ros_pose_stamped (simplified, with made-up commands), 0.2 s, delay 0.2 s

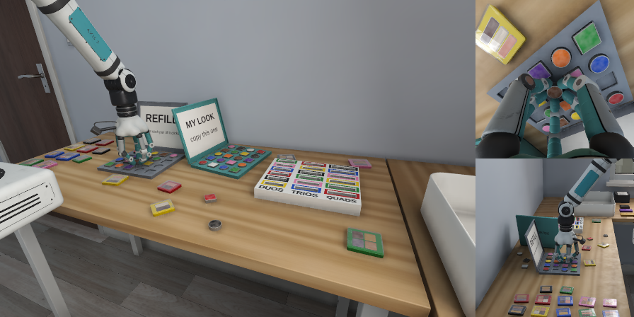R 491 7 26, 0 0 -100, 100 -4 0, 27, tips 0 -21 147, 20 -6 147, 13 18 147, -13 18 147, -21 -7 147. Base. Camera -115 -586 333, 86 33 -38, 34 -94 -4
pose: {position: {x: 0.4913, y: 0.0068, z: 0.0257}, orientation: {x: 0.722, y: 0.692, z: -0.001, w: 0.001}}
gripper: {position: 0.0273}
thumb: {thumb_x: 0.0000, thumb_y: -0.0210, thumb_z: 0.1466}
index: {index_x: 0.0197, index_y: -0.0061, index_z: 0.1469}
middle: {middle_x: 0.0126, middle_y: 0.0177, middle_z: 0.1468}
ring: {ring_x: -0.0130, ring_y: 0.0180, ring_z: 0.1468}
little: {little_x: -0.0207, little_y: -0.0070, little_z: 0.1467}
base: {forward: 0.0000, left: 0.0000, turn_left: 0.000}

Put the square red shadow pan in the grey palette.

pose: {position: {x: 0.4892, y: 0.0014, z: 0.0383}, orientation: {x: 0.719, y: 0.695, z: -0.001, w: 0.001}}
gripper: {position: 0.0386}
thumb: {thumb_x: 0.0000, thumb_y: -0.0269, thumb_z: 0.1463}
index: {index_x: 0.0255, index_y: -0.0082, index_z: 0.1467}
middle: {middle_x: 0.0157, middle_y: 0.0218, middle_z: 0.1468}
ring: {ring_x: -0.0161, ring_y: 0.0222, ring_z: 0.1465}
little: {little_x: -0.0258, little_y: -0.0090, little_z: 0.1465}
